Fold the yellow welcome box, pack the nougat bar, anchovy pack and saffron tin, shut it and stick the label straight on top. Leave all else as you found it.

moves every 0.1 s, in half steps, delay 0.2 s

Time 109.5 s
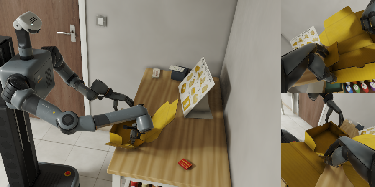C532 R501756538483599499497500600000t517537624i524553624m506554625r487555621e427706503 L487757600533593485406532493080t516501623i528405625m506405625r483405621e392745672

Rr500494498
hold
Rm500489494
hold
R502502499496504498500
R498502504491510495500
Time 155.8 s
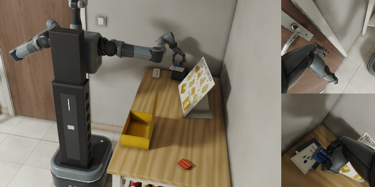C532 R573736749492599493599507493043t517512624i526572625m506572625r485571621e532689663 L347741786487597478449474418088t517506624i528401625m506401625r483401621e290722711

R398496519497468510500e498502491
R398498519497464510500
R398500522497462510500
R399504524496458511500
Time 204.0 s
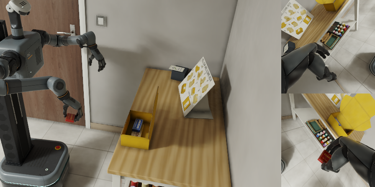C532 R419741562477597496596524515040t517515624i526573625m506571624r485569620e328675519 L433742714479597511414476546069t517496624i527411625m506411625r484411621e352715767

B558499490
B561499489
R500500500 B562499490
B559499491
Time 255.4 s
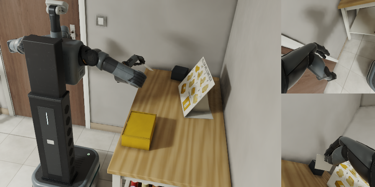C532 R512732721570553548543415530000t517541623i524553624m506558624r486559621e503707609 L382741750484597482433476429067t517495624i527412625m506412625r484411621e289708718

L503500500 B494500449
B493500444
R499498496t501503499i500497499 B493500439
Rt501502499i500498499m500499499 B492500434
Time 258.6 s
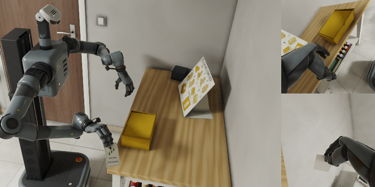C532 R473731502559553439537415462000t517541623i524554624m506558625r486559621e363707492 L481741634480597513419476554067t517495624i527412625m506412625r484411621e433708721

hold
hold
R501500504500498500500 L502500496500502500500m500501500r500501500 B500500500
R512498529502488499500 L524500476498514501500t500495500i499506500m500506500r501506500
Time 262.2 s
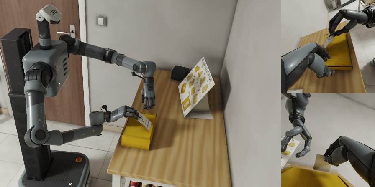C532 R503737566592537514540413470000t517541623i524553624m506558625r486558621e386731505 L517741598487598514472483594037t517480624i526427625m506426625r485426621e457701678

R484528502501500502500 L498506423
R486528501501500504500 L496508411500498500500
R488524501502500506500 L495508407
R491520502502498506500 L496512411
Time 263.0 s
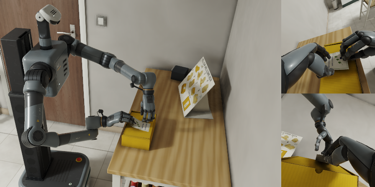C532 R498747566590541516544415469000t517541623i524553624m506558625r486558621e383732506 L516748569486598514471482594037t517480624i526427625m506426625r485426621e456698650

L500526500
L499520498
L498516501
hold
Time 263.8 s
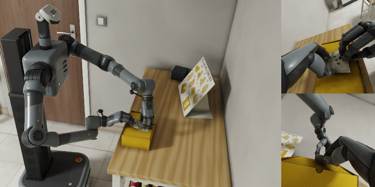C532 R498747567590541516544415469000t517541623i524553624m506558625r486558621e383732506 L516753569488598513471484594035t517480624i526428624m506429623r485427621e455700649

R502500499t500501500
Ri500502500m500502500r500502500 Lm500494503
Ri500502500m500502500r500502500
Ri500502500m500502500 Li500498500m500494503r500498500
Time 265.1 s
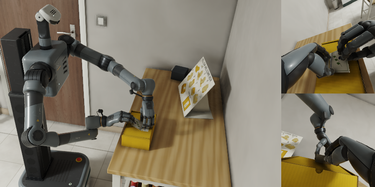C532 R498747567590541515544415470006t517541624i525561624m506566625r486567621e383732506 L516753569488598513471484594036t517480624i526426625m506428624r485426621e455700649

R503502498i500502500m500503500r500503500 Lr500500501
R503504498i500502500m500503500r500503500 Li500501500m500489504r500501500
Ri500502500r500503500
Ri500502500r500503500 Lm500488503
Ri500502500
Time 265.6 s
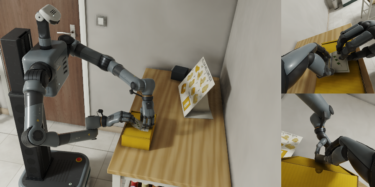C532 R498747567590541516544415470009t517541623i525563624m506569625r485570621e383732506 L516753569488598513471484594036t517480624i526426625m506428624r485426621e455700649

Ri500502500
R497502500i500502500m500501500 Lm500487503
R487500500i500503500
R480500503
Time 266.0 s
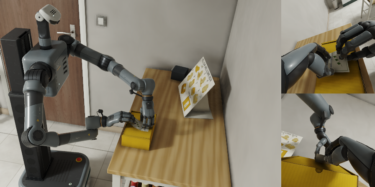C532 R497747567590541515544416470012t517540624i525566624m506570625r485572621e383732506 L516753569488598513471484594036t517480624i526426625m506428624r485426621e455700649

R472498504t500502499i500503500 Lm500487504
R469498506
R469496506 Lm500490503
R481500505i500502500
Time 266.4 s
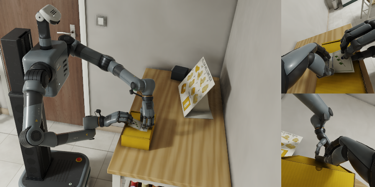C532 R492747568590541515544415470013t516541623i526569624m506571625r485572621e380732505 L516753568488598513471484594038t517480624i526427625m506425625r485427621e455700649

Rm500501500
R502502499 Lm500492503
Ri500501500m500501499 Lm500492503
Lm500492503
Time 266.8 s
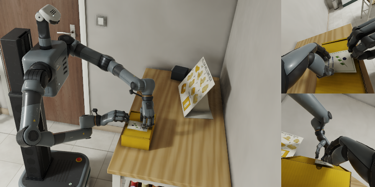C532 R490747568590541515544415470014t516541623i526571624m506572625r485572621e378731504 L516753568488598513471484594038t517480624i526427625m506425625r485427621e455700649

R491500495t500484500i500498500m500497499r500497500 Lm500493503
R465496484t500478500i500503500m500503500r500502500
R447490468t500479500i500505500m500505500r500505500
R443484453e458436459
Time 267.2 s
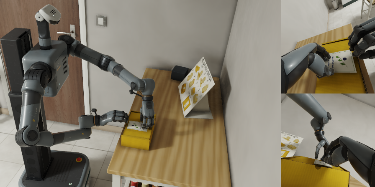C532 R484746566590541516544416470030t517525623i526572624m506572624r485572621e375729502 L516753568488598513471484594037t517480624i526427625m506425625r485427621e455700649

R446480438500502500500e461416454 L495514507m500493503
R453476425 L482510509
R460474417 L469508509m500495503
R460474417 L460510511
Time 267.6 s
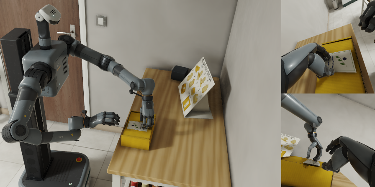C532 R474742554590541515544416469042t516518623i526576624m506576624r485577621e366711493 L515752569488598513471484594038t517480624i526427625m506424625r485427621e455701652

R465476426 L459512512m500498502
R474480444 L460512511m500499501e502514534
R484488464 L460514511
R496496482 L460514511m500500501
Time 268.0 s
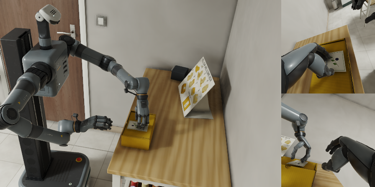C532 R465736538590541516544416470042t516518623i526576624m506576624r485577621e365686488 L506752571488599513471485594039t517480624i526427625m506423626r485427621e456705660

L459514512m500501500
R502500499 L457514511505500503500
L460512511
L462510510502500503500m500499501
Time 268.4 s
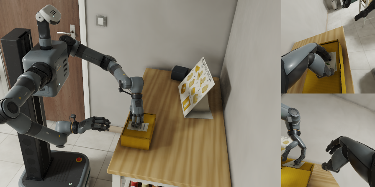C532 R465736537590541515544415469042t516518623i526576624m506576624r485577621e366683488 L498753572488598513471484594037t517480624i526427625m506426625r485427621e455709666

L469510509m500499501
hold
hold
hold
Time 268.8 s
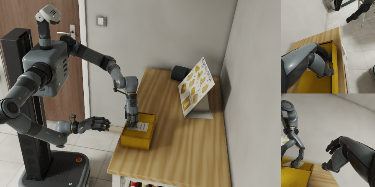C532 R465736537590541515544415469042t516518623i526576624m506576624r485577621e366683488 L493753573488598513471484594037t517480624i526427625m506427625r485427621e455711670

L498484507m500498501
L498460514
L498450540m500500499
L496458567
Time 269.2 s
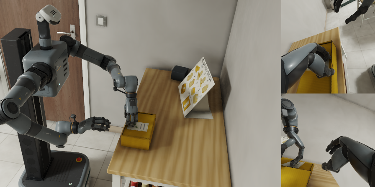C532 R465736537590541515544415469042t516518623i526576624m506576624r485577621e366683488 L493749574487598514471483594037t517480624i526427625m506425626r485427621e455709671

L496466585m500501499
L495470591
L496472592
L496472592e479488577
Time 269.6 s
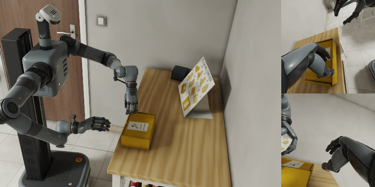C532 R465736537590541515544415469042t516518623i526576624m506576624r485577621e366683488 L492741593487598514471483594037t517480624i526427625m506426625r485426621e454709686

L495472591
L496472585
L497478571
L498484552
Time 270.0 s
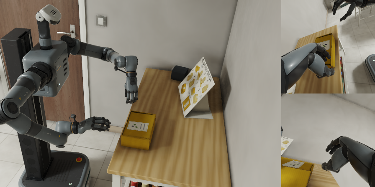C532 R465736537590541515544415469042t516518623i526576624m506576624r485577621e366683488 L491735610487598514471483594037t517480624i526427625m506426625r485426621e449706701

L498492527
L499498508
hold
hold
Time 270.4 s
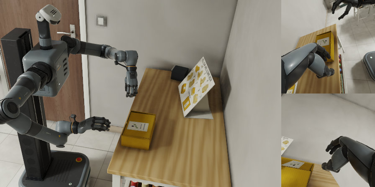C532 R465736537590541515544415469042t516518623i526576624m506576624r485577621e366683488 L491733617486598514471483594037t517480624i526427625m506426625r485426621e446705706

Rt500497500i500503500m500503500r500502500 Lt500503500i500497500m500497500r500497500
Rt500492500i501508500m500508500r499508500 Lt500508500i501492500m500492500r499491500
Rt500486500i501513500m500513500r499513500 Lt500514500i501487500m500487500r499486500
Rt500483500i502516500m500516500r499516500 Lt500517500i502484500m500484500r499484500
Rt500482500i501515500m500517500r499514500 Lt500518500i502483500m500482500r499484500
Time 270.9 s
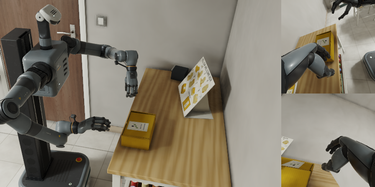C532 R465736537590541515544415469057t516510623i527584625m506584624r484584621e366683488 L491733617486598514471483594052t517487624i527419625m506419625r484418621e446705706

Rt501483498i502516499m500518500r499516500 Lt500518499i502483500m500482500r498483500
Rt501488498i501511499r499510500 Lt500514498i501486499m500485500r499489500
Ri501507499r499507500 Lr499492500
Rr500504500 Lr500495500
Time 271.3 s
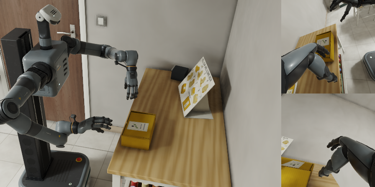C532 R465736537590541515544415469095t517491623i529602624m506603625r483601621e366683488 L491733617486598514471483594092t517507623i529399625m506399625r483400622e446705706

hold
Lt500501500
hold
hold
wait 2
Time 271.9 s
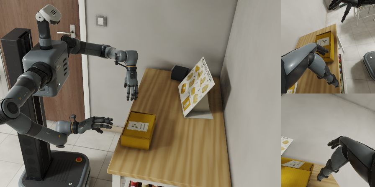C532 R465736537590541515544415469096t517487622i529606623m506607625r482607621e366683488 L491733617486598514471483594096t517513622i529396624m506393625r482393621e446705706

hold
hold
hold
R498498501
R497498502
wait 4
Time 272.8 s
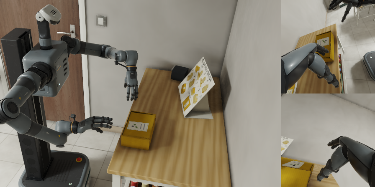C532 R465736537590541515544415469096t517487622i529606623m506607625r482607621e366683488 L491733617486598514471483594096t517513622i529396624m506393625r482393621e446705706

hold
hold
hold
hold
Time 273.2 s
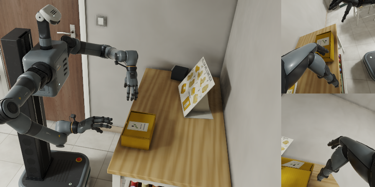C532 R465736537590541515544415469096t517487622i529606623m506607625r482607621e366683488 L491733617486598514471483594096t517513622i529396624m506393625r482393621e446705706

hold
hold
hold
hold
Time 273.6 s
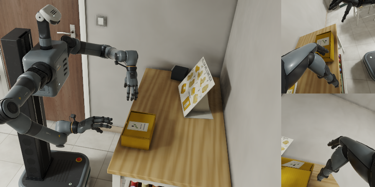C532 R465736537590541515544415469096t517487622i529606623m506607625r482607621e366683488 L491733617486598514471483594096t517513622i529396624m506393625r482393621e446705706

done
